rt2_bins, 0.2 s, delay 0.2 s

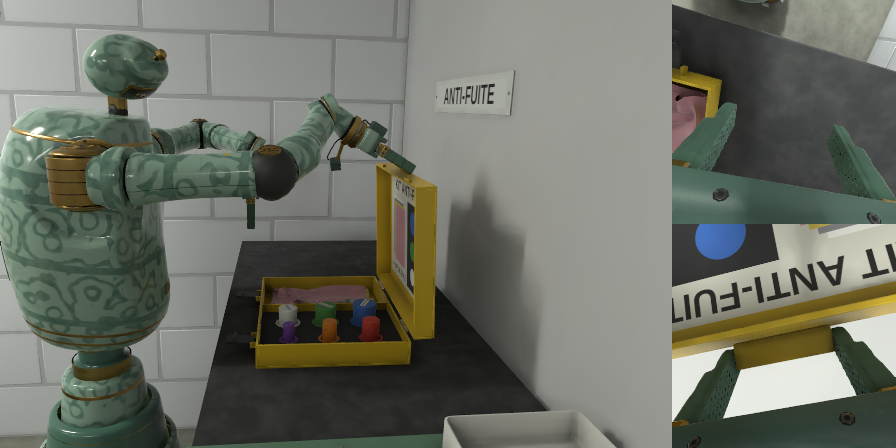R 686 -34 1205, 86 -5 -51, 6 100 0, 80. L 341 290 1005, -1 0 -100, 0 100 0, 80. Base. Camera 353 -1153 1328, 15 96 -22, 99 -15 2

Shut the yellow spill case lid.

0 108 129 126 127 132 128 76 128 128 128 128 128 128 69 128 128 128
